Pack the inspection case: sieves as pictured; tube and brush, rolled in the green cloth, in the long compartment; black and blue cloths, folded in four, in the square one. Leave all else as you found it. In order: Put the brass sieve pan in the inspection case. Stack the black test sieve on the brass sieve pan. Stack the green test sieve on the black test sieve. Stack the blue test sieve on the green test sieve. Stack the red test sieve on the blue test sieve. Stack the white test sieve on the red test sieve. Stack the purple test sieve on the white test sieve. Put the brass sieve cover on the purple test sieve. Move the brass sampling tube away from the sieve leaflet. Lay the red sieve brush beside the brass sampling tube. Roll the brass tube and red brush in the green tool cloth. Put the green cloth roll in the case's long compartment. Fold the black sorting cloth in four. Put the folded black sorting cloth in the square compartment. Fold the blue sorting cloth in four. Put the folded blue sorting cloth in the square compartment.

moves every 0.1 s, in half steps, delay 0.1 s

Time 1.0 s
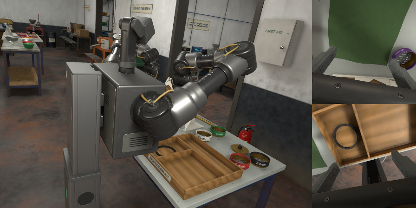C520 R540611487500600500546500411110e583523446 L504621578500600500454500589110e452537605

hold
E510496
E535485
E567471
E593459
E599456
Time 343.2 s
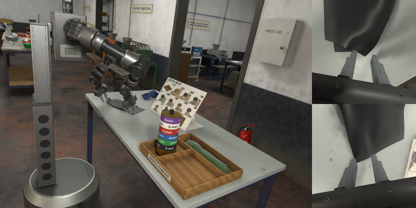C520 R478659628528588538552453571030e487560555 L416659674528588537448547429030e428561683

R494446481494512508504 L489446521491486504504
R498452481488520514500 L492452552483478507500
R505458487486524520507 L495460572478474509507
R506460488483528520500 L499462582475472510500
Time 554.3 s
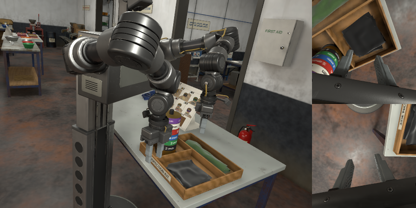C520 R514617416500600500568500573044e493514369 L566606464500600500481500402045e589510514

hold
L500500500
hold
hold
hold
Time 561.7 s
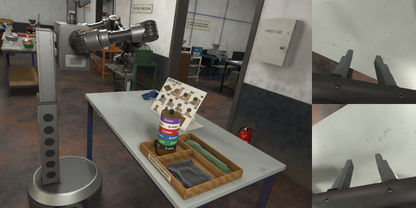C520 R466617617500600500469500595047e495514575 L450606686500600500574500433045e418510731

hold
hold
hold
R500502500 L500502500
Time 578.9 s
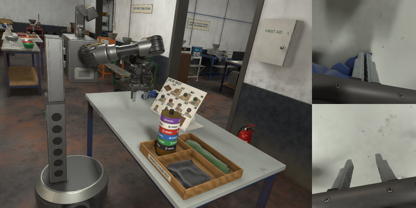C520 R477636622500600500469500595047e506532580 L497664721499600500409500460003e441566724

L487444500500494500500
L481436501500492500500
L482430500500492500500
L478426499500490500500
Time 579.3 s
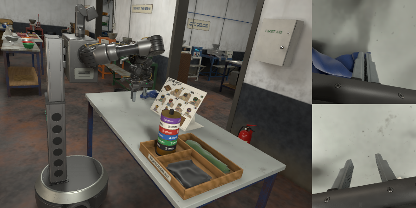C520 R477636622500600500469500595047e506532580 L495654721500600500410500457002e439559729

L477426497499488502500
L471426496499484502500
L468428492499480502500
L464430492499476502500e475444525
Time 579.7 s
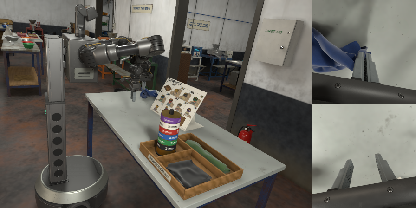C520 R477636622500600500469500595047e506532580 L491640720500600500414500450002e435549736

L464432492499476502500e472440523
L464430492500476500500e474434515
L464432490500476500500e470434514
L464430490499474502500e471430507
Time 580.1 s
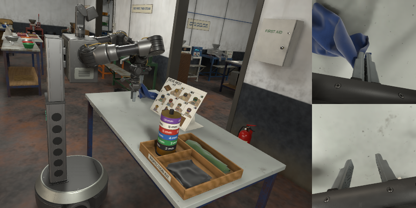C520 R477636622500600500469500595047e506533580 L484626719500600500423500437002e430538741

L463432489499474502500e469436506
L463432489499476502500e469442506
L465434488500476500500e468440501
L466432487500474500500e469440499
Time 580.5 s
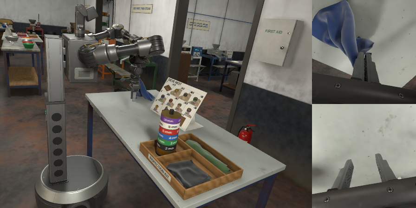C520 R477636622500600500469500595047e506532580 L476612716500600500436500423002e422522743

L467434485499472502500e470448497
L467434485499472502500e469446495
L469436486499472502500e469446490
L469436486500474500500e468450492
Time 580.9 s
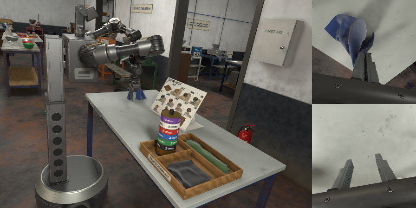C520 R477636622500600500469500595047e506532580 L469599714500600500451500413002e416511742

L471438487500474500500e467452489
L477448488500478500500e471452487
L482460491499484502500e478462486
L489478494499490502500
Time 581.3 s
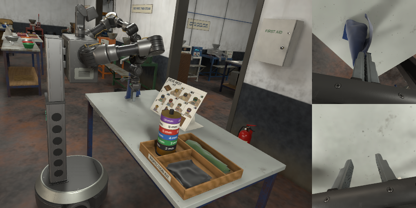C520 R477636622500600500469500595047e506532580 L465588711500600500465500406002e411504740

hold
hold
hold
hold
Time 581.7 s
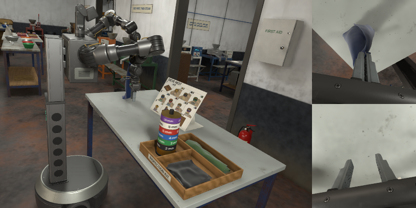C520 R477636622500600500469500595047e506532580 L464586711500600499469499405002e409502740

hold
R500492500e500492500 L500492500e501492498
R500480500e500482500 L500482500e501482498
R500466500e500468500 L500466500e500466500
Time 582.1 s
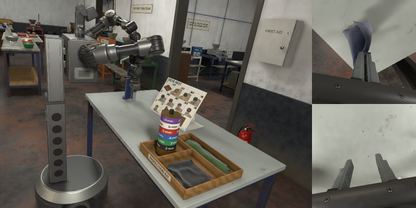C520 R477635622500600500469500595047e506531580 L464585711500600500469499405002e409500739

R498456499e500456500 L498456499e500458500
R498446499e498446499 L498444499e499450497
R498442499e497444496 L498442499e497448496
R500446500e499450497 L500446500e499450497
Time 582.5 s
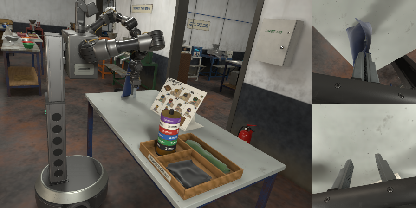C520 R477627622500600500469500595047e506524580 L463577711500600500469499405002e409494739

R500454500e500454500 L500454500e501454498
R500454500e500454500 L500454500e500454500
R500456500e500456500 L500456500e500456500
R500456500e500456500 L500456500e500456500
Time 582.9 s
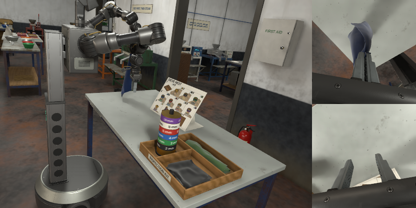C520 R477616622500600500469500595047e505512580 L464566711500600500469499405002e409482739

R500458500e501458503 L500458500e502458501
R500454500e500454500 L500454500e500454500
R500454500e500456500 L500454500e500454500
R500456500e500456500 L500454500e500454500
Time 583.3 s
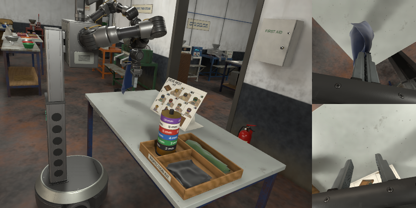C520 R477609622500600500469500595047e505506580 L464559711500600499469499405002e409475739

R500456500e501456503 L498456499e502456501
R498454499e500452500 L498452499e500454500
R500454500e500454500 L499454502e500454500
R498458499e502458501 L499458502e502456501
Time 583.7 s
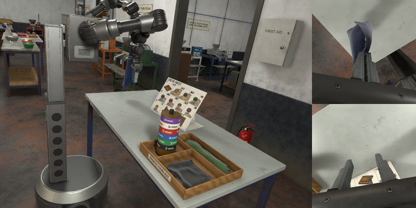C520 R477600622500600500469500595047e505497580 L463550711500600500469499405002e409466739

R500468500e503466504 L500468500e505462503
R500482500 L500482500e504476502
Le502492501
L500500500
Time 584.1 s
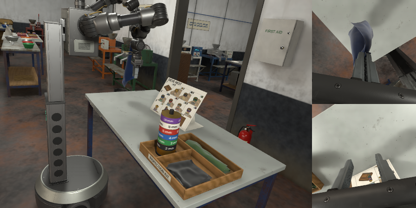C520 R477593622500600500469500595047e506490580 L463543711500600500469500405002e409459740

hold
hold
hold
hold
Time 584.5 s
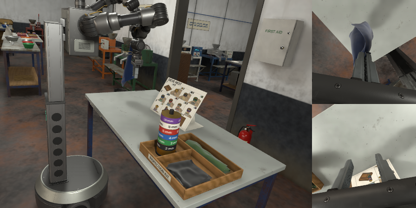C520 R477593622500600500469500595047e506490580 L464543711500600499469499405002e409459740

hold
hold
hold
hold
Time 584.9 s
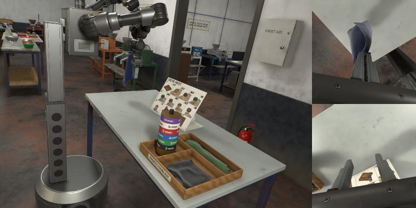C520 R477593622500600500469500595047e506490580 L464543711500600500469499405002e409459740

hold
hold
hold
hold
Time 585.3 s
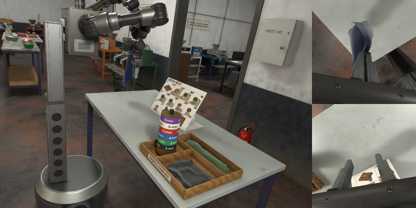C520 R477593622500600500469500595047e506490580 L464543711500600500469499405002e409459740

hold
hold
hold
hold
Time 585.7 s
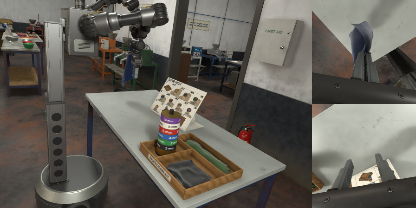C520 R477593622500600500469500595047e506490580 L464543711500600500469499405002e409459740

hold
hold
hold
hold
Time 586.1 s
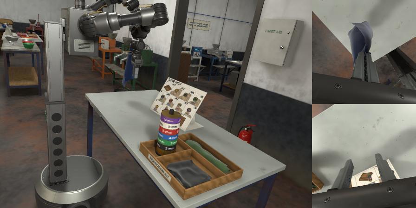C520 R477593622500600500469500595047e506490580 L464543711500600500469499405002e409459740

hold
hold
hold
hold
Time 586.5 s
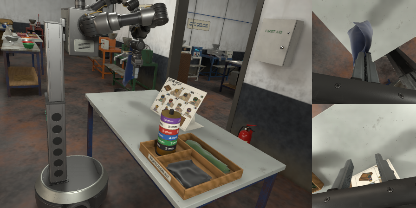C520 R477593622500600500469500595047e506490580 L464543711500600500469499405002e409459740

hold
hold
hold
hold
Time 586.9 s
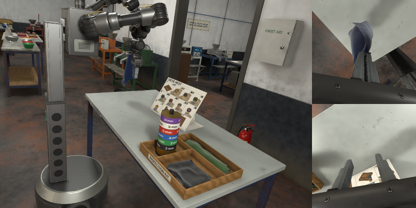C520 R477593622500600500469500595047e506490580 L464543711500600500469499405002e409459740

hold
hold
hold
R497500505501506503500 L497500501500504500500
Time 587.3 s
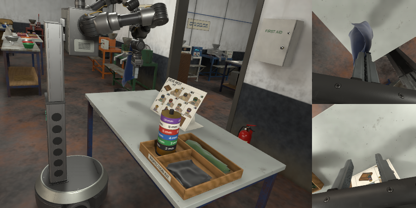C520 R477593622500600500469500595047e506490580 L464543711500600500469499405002e409459740

R496502512502512508500 L496500500500510500500
R495506518503520511500 L492500502500518500500
R493508521504524514500 L492498502500522500500
R491508525505528516500 L489498503500528500500
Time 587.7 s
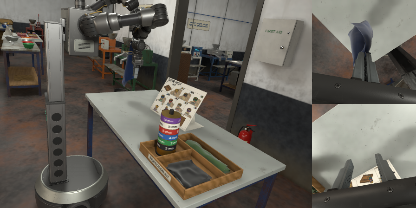C520 R476594624496600501476498597047e506491579 L463543711500600500463500407002e409459740

R490508527506530519500 L488498505500532500500
R491508529508530520500 L486500504500534500500
R491508529506530519503 L486500504500534500500
R491508529506530519500 L486500504500536500500
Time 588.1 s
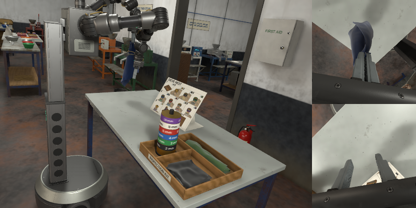C520 R475595629485599507496492600047e508496576 L461543712500600500445500417002e407458741

R493508530507532517500 L486498506500536500500
R493508530507532517500 L486500506500536500500
R493506530506532519500 L486498504500536500500
R491506529506532519500e504526484 L486500504500536500500
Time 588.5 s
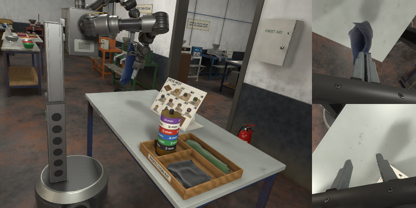C520 R474597635476596515518489598050e509502573 L458543713500600500427500432002e404457742

R494506528506532519503e503528481 L486498504500534500500
R492508528507530517500e503530481 L486500504500534500500
R493508530507530517500e504534480 L485500503500536500500
R493506530507530517500e501532485 L485498503500536500500
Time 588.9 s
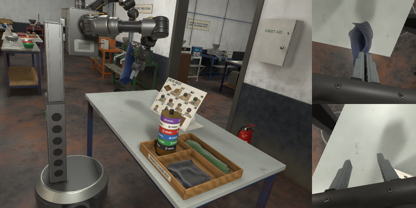C520 R472598641468591525539489591053e509507570 L456543714500600500413500451002e402456743

R495506531506530519500e503528486 L486498506500534500500
R496506529506532519500 L486498506500534500500
R495508531508532520500 L486500504500534500500
R495508531508532520500 L488502505500536500500
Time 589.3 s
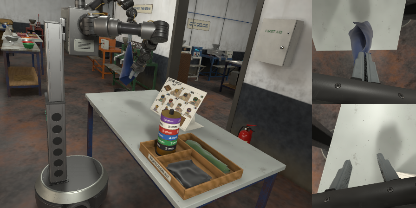C520 R471600648463585537561493579053e510515566 L452543715500600500403500477002e399455745

R496506529507530517503 L488500505500536500500e486494497
R496506529507530517500 L486500504500536500500
R495508531508528518500 L485498503500534500500
R495512536514518521500 L486498506500534500500
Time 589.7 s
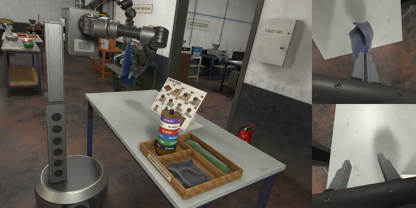C520 R470601653461579547575497567056e509521564 L450543715500600500400500498002e397454745

R492516536522504523500 L486500506500534500500
R493520539528498524500 L488500505500536500500
R493520539529496522500 L488500505502536501500
R493520539529496522500e487564507 L486500504502536501500
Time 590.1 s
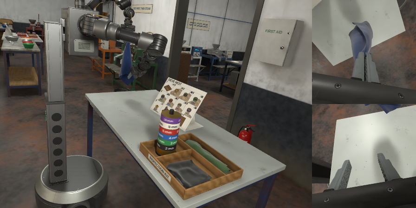C520 R469604660454566559579501561056e508531562 L448543716500600500402500521002e395453746

R490518540529496522500e486560513 L485500503500536500500
R491520538529496522500 L486498504500536500500
R491520538529496522500 L486498506500534500500
R494520537529496522500 L486500506500534500500
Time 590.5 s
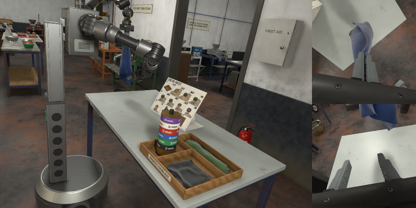C520 R467608668443546568577501564056e505543564 L445543717500600500410500544002e393453747

R494518537530496525500 L486500504500534500500
R492516541530498525500 L489500503500532500500
R489514542528498524500 L489500503500528500500
R486512538525500520500 L491500504500524500500
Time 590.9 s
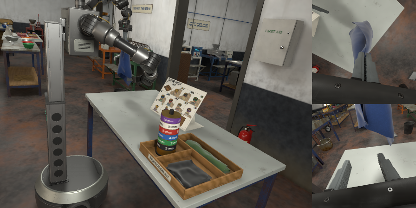C520 R466612675435523573575501566056e500557570 L443543718500600501422500563002e390452748

R487506534520500518500 L491500504500520500500
R489506526516502513500 L495500502500514500500e493494496
R494502520510502510500 L496498500500510500500
R498502508506500506500
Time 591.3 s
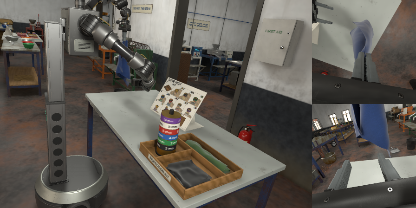C520 R464614683434503575575500566056e493570577 L441543719501600500432500574002e388452748

R499500502504500502500
hold
hold
hold
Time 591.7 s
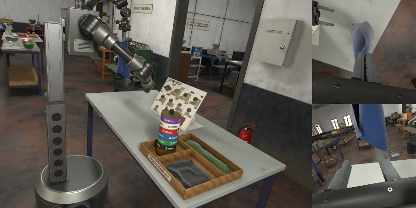C520 R463614683434500575575500566056e492571577 L441543719500600500434500575002e388451748

L500500500500502500500
hold
hold
hold
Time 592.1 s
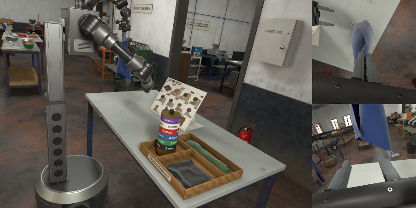C520 R463614683434500575575500566056e492571577 L441543719500600500434500575002e388451748

hold
hold
hold
hold
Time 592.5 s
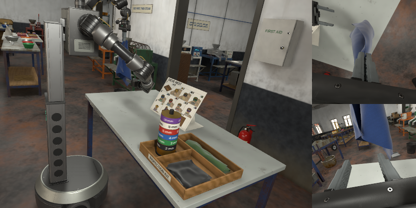C520 R463614683434500575575500566056e492571577 L441543719500600500434500575002e388452748

hold
hold
hold
hold
